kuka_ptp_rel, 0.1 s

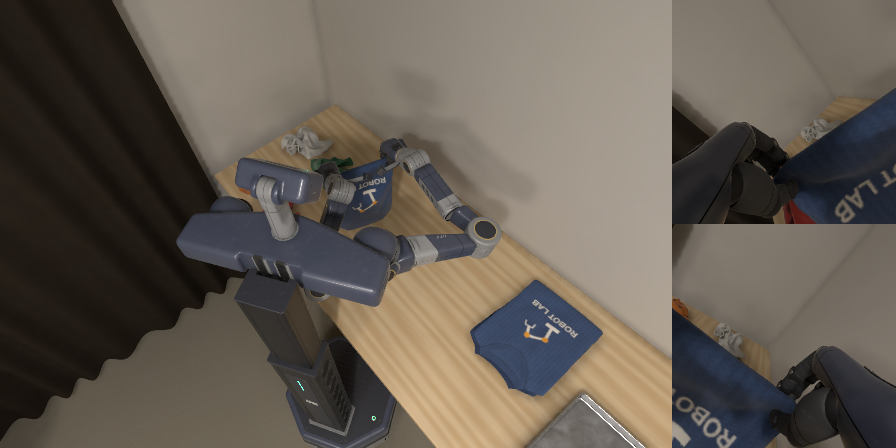R joints 51 83 -82 98 80 -39 4, 574 -94 383, 29 27 -92, 68 62 39, 7, tips 15 34 124, 22 55 126, 4 56 126, -13 49 122, -27 50 109. L joints -87 48 47 108 -92 -87 35, 439 62 382, 31 24 -92, -72 -58 -39, 4, tips 16 -39 124, 21 -60 125, 4 -56 126, -13 -52 121, -27 -53 109. Torso joints 723. Base. Camera -483 -443 1516, 52 30 -80, 34 -93 -13

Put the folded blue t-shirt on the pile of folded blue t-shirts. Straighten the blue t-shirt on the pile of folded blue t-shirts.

R: PTP_REL {A1 0.48, A2 0.37, A3 0.20, A4 2.31, A5 -4.91, A6 -1.09, A7 6.41}
R: GRIP(0.0)
L: PTP_REL {A1 0.55, A2 0.16, A3 0.10, A4 1.81, A5 2.24, A6 1.48, A7 -3.67}
L: GRIP(0.0)
